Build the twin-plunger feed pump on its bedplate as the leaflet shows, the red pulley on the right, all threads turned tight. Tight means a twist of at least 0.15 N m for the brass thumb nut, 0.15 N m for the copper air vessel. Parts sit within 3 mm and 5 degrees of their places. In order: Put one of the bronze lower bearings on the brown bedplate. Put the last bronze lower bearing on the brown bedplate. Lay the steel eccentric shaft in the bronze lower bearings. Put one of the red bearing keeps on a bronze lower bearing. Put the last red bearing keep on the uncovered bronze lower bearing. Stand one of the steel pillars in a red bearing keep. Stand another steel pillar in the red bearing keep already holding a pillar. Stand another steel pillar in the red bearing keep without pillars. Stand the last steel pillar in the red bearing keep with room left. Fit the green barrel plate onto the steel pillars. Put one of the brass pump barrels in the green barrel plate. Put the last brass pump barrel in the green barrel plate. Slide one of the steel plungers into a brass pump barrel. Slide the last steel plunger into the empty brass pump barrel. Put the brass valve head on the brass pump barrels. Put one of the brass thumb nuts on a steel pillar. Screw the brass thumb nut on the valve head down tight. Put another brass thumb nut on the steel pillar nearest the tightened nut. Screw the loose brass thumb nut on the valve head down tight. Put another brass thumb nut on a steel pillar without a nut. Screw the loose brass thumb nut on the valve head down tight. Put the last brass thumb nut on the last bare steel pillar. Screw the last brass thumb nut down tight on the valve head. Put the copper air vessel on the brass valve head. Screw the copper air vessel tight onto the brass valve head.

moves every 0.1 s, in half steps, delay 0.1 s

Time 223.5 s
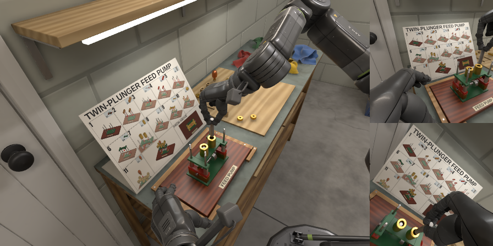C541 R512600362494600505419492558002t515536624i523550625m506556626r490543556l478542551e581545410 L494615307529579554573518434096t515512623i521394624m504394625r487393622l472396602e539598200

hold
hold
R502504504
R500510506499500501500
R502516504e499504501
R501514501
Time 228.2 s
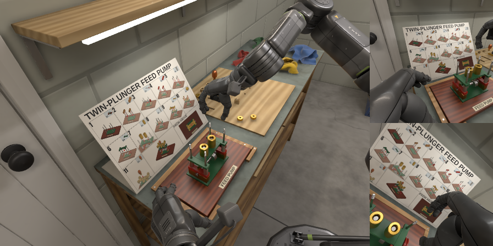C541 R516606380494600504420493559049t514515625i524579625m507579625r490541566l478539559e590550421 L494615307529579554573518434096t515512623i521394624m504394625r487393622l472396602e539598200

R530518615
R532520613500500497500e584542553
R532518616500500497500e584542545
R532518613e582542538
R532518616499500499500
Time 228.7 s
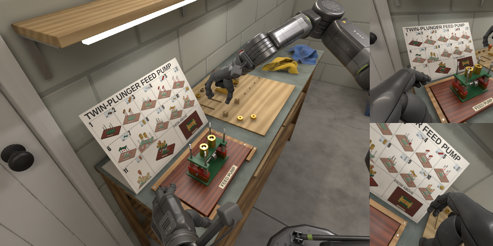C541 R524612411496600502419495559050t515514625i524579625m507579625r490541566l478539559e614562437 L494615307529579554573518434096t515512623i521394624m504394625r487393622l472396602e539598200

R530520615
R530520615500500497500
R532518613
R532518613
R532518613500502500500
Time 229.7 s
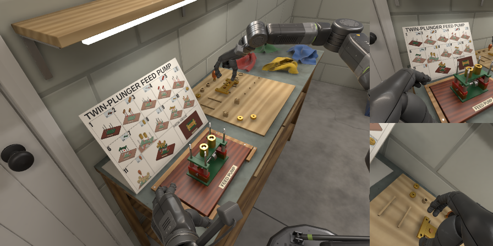C541 R537621463498600500419499559050t515514625i524579625m507579625r490541566l478539559e636578443 L494615307529579554573518434096t515512623i521394624m504394625r487393622l472396602e539598200

R528536599
R522546577
R515552552
R510554525
R505548510
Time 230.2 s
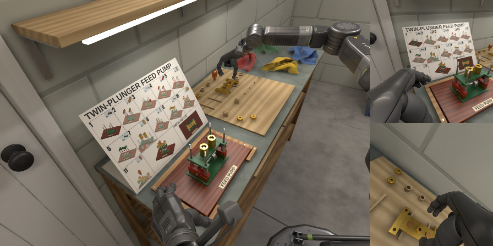C541 R542632483500600500419500559050t515514625i524579625m507579625r490541566l478539559e637581443 L494615307529579554573518434096t515512623i521394624m504394625r487393622l472396602e539598200

R501528501
R501510499
hold
hold
hold
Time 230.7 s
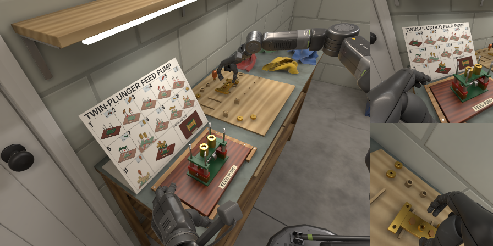C541 R543638483500600500419500559050t515514625i524579625m507579625r490541566l478539559e636582443 L494615307529579554573518434096t515512623i521394624m504394625r487393622l472396602e539598200

hold
R500496494
hold
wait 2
R503508497
R504522496
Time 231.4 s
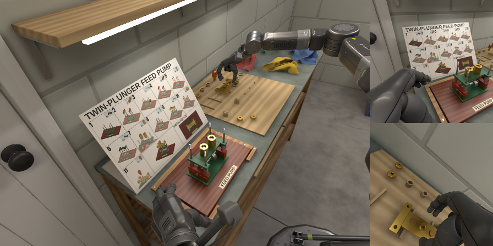C541 R542638483500600500419500559050t515514625i524579625m507579625r490541566l478539559e636582443 L494615307529579554573518434096t515512623i521394624m504394625r487393622l472396602e539598200

R504530496
R503528497500498500500
R500524497
R500522497
R500514497
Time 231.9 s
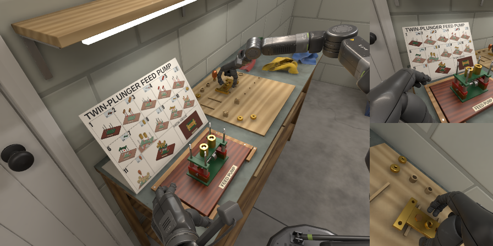C541 R543645483500600500419500558050t515514625i524579625m507579625r490541566l478539559e636583443 L494615307529579554573518434096t515512623i521394624m504394625r487393622l472396602e539598200

hold
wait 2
Rt500504500i500497500m500498500
Rt500507500i500495500m500495500
R501496499i500495500
Rt500505500i500495500m500496500
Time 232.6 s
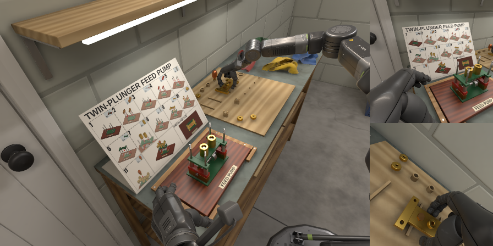C541 R543646483500600500419500558042t515519625i524576625m507576625r490541566l478539559e636583443 L494615307529579554573518434096t515512623i521394624m504394625r487393622l472396602e539598200

Rt500504500i500495500m500496500
Rt500504500i500495500m500496500
Rt500500499i500499500m500496501
Rt501506499i500497500m500498500
Rt501516496i499492498m499494498r500500498l501500498
Rt502525493i499488497m499490496r500500497
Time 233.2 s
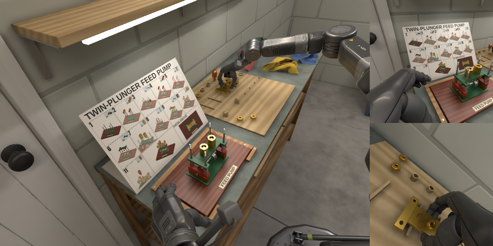C541 R543646483500600500419500559035t515522624i524572626m507572626r490541566l478539559e636583443 L494615307529579554573518434096t515512623i521394624m504394625r487393622l472396602e539598200

R503494497t502526492i498487496m499489495l501500497
R501478499t503526493i498486497m500488496r500500497
R500456497r500500497l500500498
R498426490r500500497l500500498
R498408476t502525492i499486496r500500497l500500498
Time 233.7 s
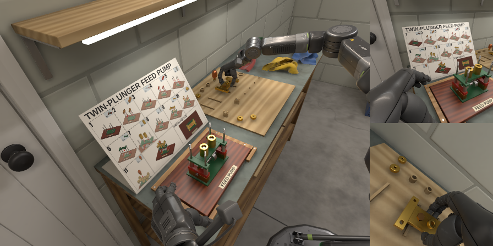C541 R543641482500600500419500559032t515524624i523571626m507571625r490541561l479540555e637583443 L494615307529579554573518434096t515512623i521394624m504394625r487393622l472396602e539598200

R495414444
R489434411r500501497l500501498
R488456389
R487464382
R486468379r499501498l500501499e492488500
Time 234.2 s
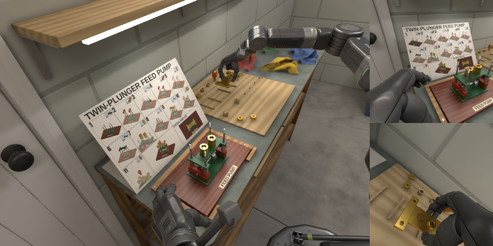C541 R540627463500600500419500559032t514524624i524571625m507571625r490541557l479541552e639582443 L494615307529579554573518434096t515512623i521394624m504394625r487393622l472396602e539598200

R486468379e483482501
R485468377e473474500 Le500496500
R485470380e460474499
R479468378e450466498
R477466381e440458494
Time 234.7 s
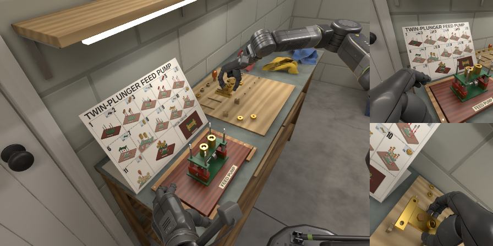C541 R536621434500600500419500559032t514524624i524571625m507571625r490542556l478541551e633577443 L494615307529579554573518434096t515512623i521394624m504394625r487393622l472396602e539597200

R472466379
R472470382
R470468382
R465468384
R461468386t504525492r500501500l500501499e402444459
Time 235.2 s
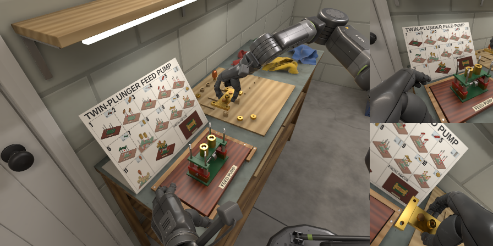C541 R529614406500600500419500559032t514524624i524571625m507571625r490542556l478541551e614566439 L494615307529579554573518434096t515512623i521394624m504394625r487393622l472396602e539597200

R458470386e403444452
R457468387e403448443
R454470390e404458436
R452466390e408458429
R454470390e412464422
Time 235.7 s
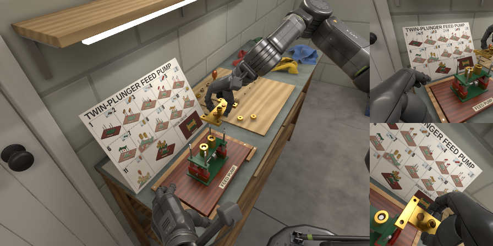C541 R519609382500600500419500559032t515524624i524571625m507571625r490543556l478542551e595556428 L494615307529579554573518434096t515512623i521394624m504394625r487393622l472396602e539597200

R454470393e420470421
R459480400e427480422
R470498426e445494441
R483516454e465504465
R494516483499500501500e484506485
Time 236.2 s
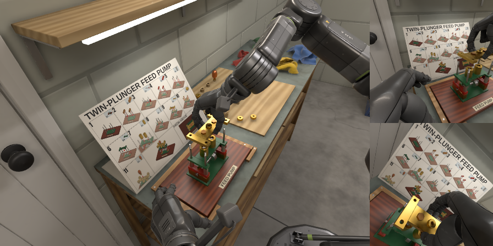C541 R509607359500600501419500559032t515524624i524571625m507571625r490543556l478542551e575550409 L494615306529579554573518434096t515512623i521394624m504394625r487393622l472396602e539597200

R500506497e494502495
hold
hold
hold
hold
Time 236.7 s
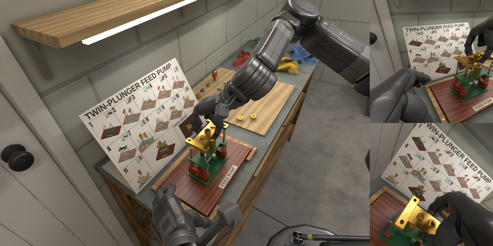C541 R508608358500600500419500559032t515524624i524571625m507571625r490543556l478542551e575550408 L494615307529579554573518434096t515512623i521394624m504394625r487393622l472396602e539597200

hold
R503496506
hold
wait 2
R503502503501500499500t502525493m499487495
R503510503503498497500
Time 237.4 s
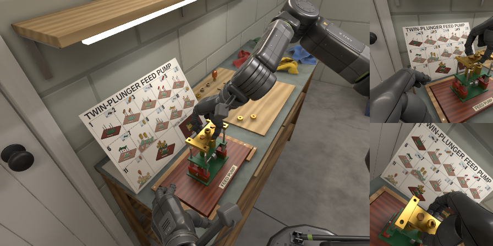C541 R508608359500600500419500559032t515524624i524571625m507571625r490543556l478542551e575551409 L494615307529579554573518434096t515512623i521394624m504394625r487393622l472396602e539597200

R503516503
R501516501501500499500
R503518500
R503518500
R504510501
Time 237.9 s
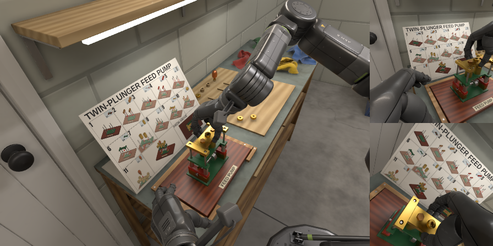C541 R508614359502600501419500558032t515523625i524571625m506571625r490543556l478542551e573553408 L494615307529579554573518434096t515512623i521394624m504394625r487393622l472396602e539597200

hold
hold
hold
R501500501
R501506501
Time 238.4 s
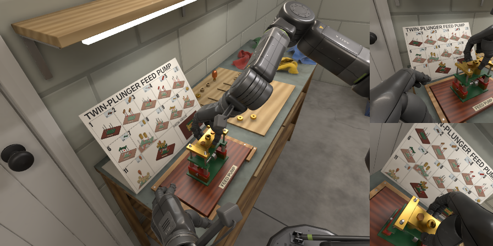C541 R508615359501600501419500558032t515523625i524571625m506571625r490543556l478542551e573554409 L494615307529579554573518434096t515512623i521394624m504394625r487393622l472396602e539597200

Rt501526492i498487497m500488495
hold
hold
R504498501t501520495i499490498m499491497
Rt500507499i500497499m500497499
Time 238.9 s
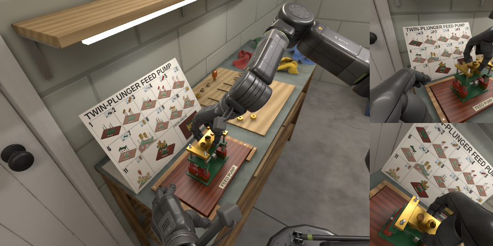C541 R508616359501600501419500558032t515523625i524571625m507571625r490543556l478542551e573554409 L494615307529579554573518434096t515512623i521394624m504394625r487393622l472396602e539597200

Rt500499500i500501500m500501500
Rt500499500i500501500m500501500
Rt500498500i500501500m500501500
Rt500498500i500502500m500502500
Rt500493500i500505500m500505500r500499501l500499501
Rt500493500i500507500m500507500r500498504l501497503
Ri500504500m500504500l501497504
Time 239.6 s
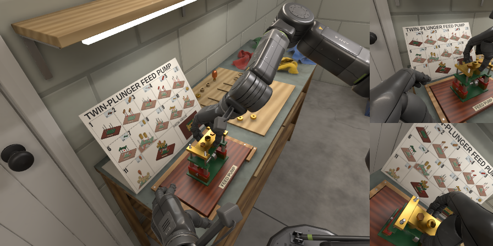C541 R508616359501600501419500558044t515517625i524576625m507576625r490542557l478542551e573554409 L494615307529579554573518434096t515512623i521394624m504394625r487393622l472396602e539597200

Rr500499507l500500504
R501496501l500500503
R503488500m499500500r500500504
R503476500r500500502l501500502
R503460500r500500502e510480498
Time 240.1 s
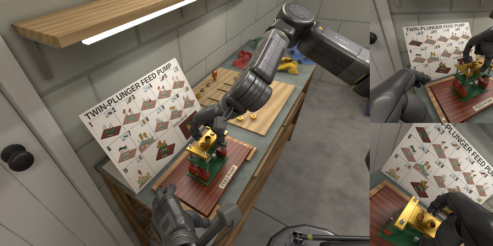C541 R508616359502600501419500558050t515514625i524579625m507579625r490541564l478540556e573554409 L494615307529579554573518434096t515512623i521394624m504394625r487393622l472396602e539597200

R501448501l500500502e511474494
R501444501
R501452501
R504470501l501500501
R503486503
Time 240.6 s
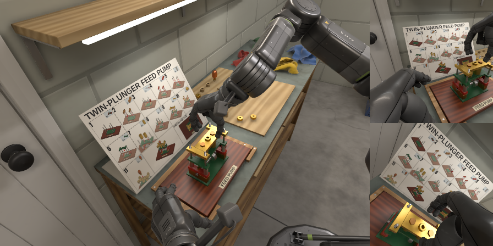C541 R508605359501600501419500558050t515514625i524579625m506579625r490541566l478540559e575549408 L494615307529579554573518434096t515512623i521394624m504394625r487393622l472396602e539597200

Rl501499501
hold
hold
R513498518500490500500t500505500i500495500m500495500
R527500538500478500500
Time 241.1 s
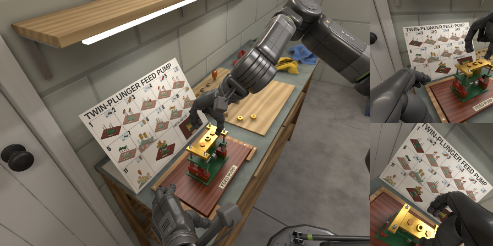C541 R508604359502600501419500558050t515514625i524579625m506579625r490540566l479539560e575549408 L494615307529579554573518434096t515512623i521394624m504394625r487393622l472396602e539597200

R541500559499468501500t500505500i500495500m500495500
R547502567499462501500t500505500i500496500m500496500e577526582
R548504569499458501500i500498500m500499500e585530579
R547506567500456500500t501511498i499494499m500495499r500500498l500501498
R544508565500456500500t500503499i500498499m500498499r500500499l500501500
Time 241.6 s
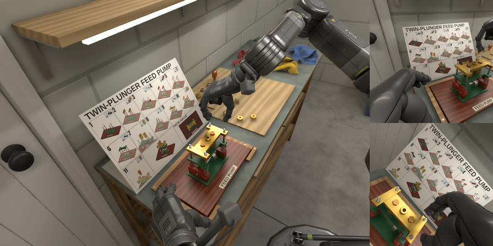C541 R518605373500600501405500533036t515522625i524572625m506573625r490540566l479539560e590554424 L494615307529579554573518434096t515512623i521394624m504394625r487393622l472396602e539597200

R544508565500458500500t500499500i500501500m500499500r500499500
R547512567500458500500i500502501r500500501l500500501
R548516572499460499500
R554524580499458499500
R559530587500458500500
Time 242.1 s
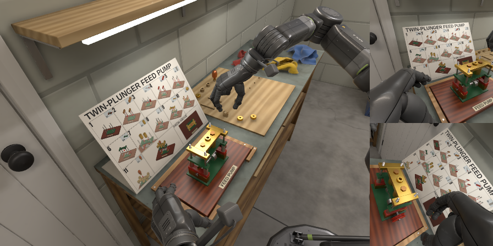C541 R530609391501600501400501495033t515523624i523571626m506571625r490540566l479540560e616569440 L494615307529579554573518434096t515512623i521394624m504394625r487393622l472396602e539597200

R560538588499458501500
R556542584500458500500
R551548577500456500500
R547548570500456500500
R542552561500458500500
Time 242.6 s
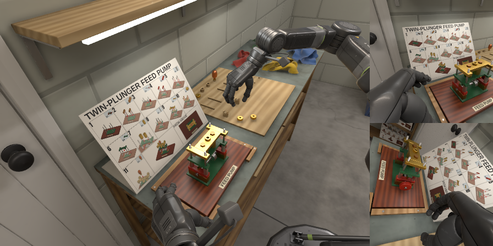C541 R541618409500600500407500464033t515523624i523571626m506571625r490540566l479540560e635580443 L494615307529579554573518434096t515512623i521394624m504394625r487393622l472396602e539597200

R535552551500462500500
R528558537501474499500
R521562527
R513560515
R507552510
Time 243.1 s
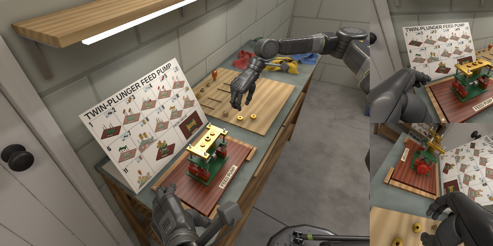C541 R549634420500600500417500444033t515523624i523571626m506571625r490540566l479540560e644586442 L494615307529579554573518434096t515512623i521394624m504394625r487393622l472396602e539597200

R503530503
hold
R500498497
hold
R503498497
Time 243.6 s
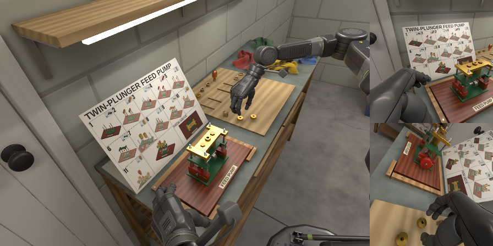C541 R549638420500600500417500445033t515523624i523571626m506571625r490540566l479540560e644586442 L494615307529579554573518434096t515512623i521394624m504394625r487393622l472396602e539597200

R500504494
R492514488
R489524485499498501500
R493528490
R498530496
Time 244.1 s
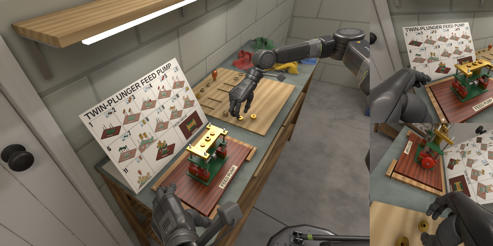C541 R547642418500600500417500444033t515523624i523571626m506571625r490540566l479540560e642586442 L494615307529579554573518434096t515512623i521394624m504394625r487393622l472396602e539597200

R501528499
R501520499
hold
R501500499
Re500492503
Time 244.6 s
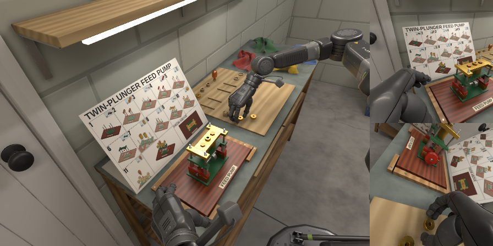C541 R547647418500600499417500444033t515523624i523571626m506571625r490540566l479540560e641587443 L494615307529579554573518434096t515512623i521394624m504394625r487393622l472396602e539597200

hold
hold
hold
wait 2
R503498497
R501498496
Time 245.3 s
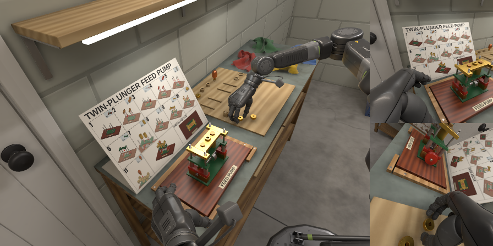C541 R547647418500600499417499444033t515523624i523571626m506571625r490540566l479540560e641586443 L494615307529579554573518434096t515512623i521394624m504394625r487393622l472396602e539597200

hold
hold
hold
Rt500503500i500496500m500498500
Rt500506500i500494500m500495500
Ri500494500
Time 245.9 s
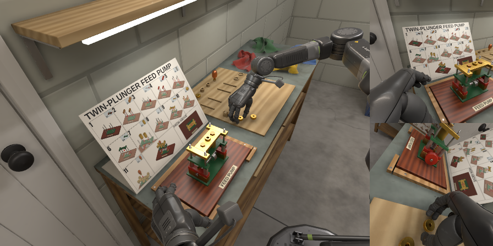C541 R547647418500600499417499444030t515524624i523569626m506570625r490540566l479540560e641586443 L494615307529579554573518434096t515512623i521394624m504394625r487393622l472396602e539597200

Rt500505500i500494500m500495500
Rt500504500i500494500m500495500
Rt500504500i500494500m500495500
Rt500501500i500498499m501500500
Rt500505498i500497498m500499499r500500499l500500499
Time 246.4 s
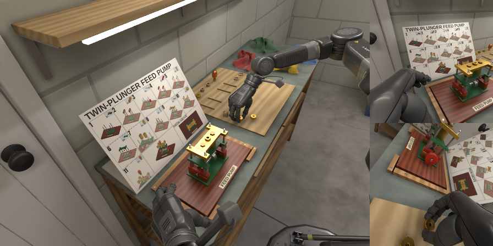C541 R547647418500600499417499444018t515529625i524561626m506563626r490540566l479540560e641586443 L494615307529579554573518434096t515512623i521394624m504394625r487393622l472396602e539597200

Rt501510497i499496498m500497498r500500497l500500498
Rt501512496i499495498m500495498l501500497
R501494499t501511497m500495498r500500497
R501478499i499494498r500500497l501501498
R501456499i499494499l501500498
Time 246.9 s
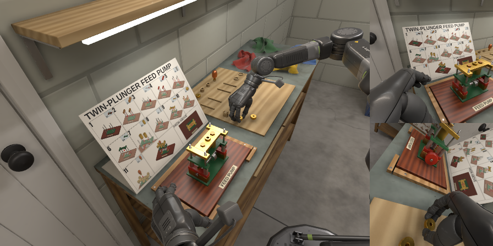C541 R547647418500600499417500444017t515531624i524561625m506564625r490540563l479540557e641586443 L494615307529579554573518434096t515512623i521394624m504394625r487393622l472396602e539597200

R498430493t501507499i499496500m500496499r500500497l500500498
R492414485501498501500l500500498
R474412463500486500500r500501497l500500498
R458420442500470500500i500496498l500501498
R444428424501460499500e405458503
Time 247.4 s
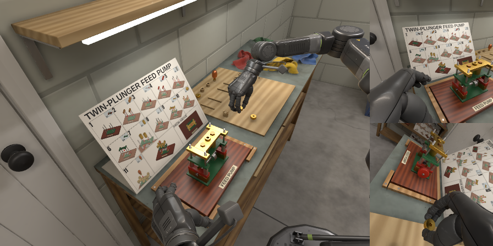C541 R543628412499600500422499437017t515530625i524561626m506564625r490541558l479540553e636582443 L494615307529579554573518434096t515512623i521394624m504394625r487393622l472396602e539597200

R437432418500458500500e396452494
R436436414500460500500i499497499r500501499l500501499
R437438412500460500500
R437442412500458500500t501509497i499496499
R434448412500458500500t501510497m499495498r499501499l500500499e385466460
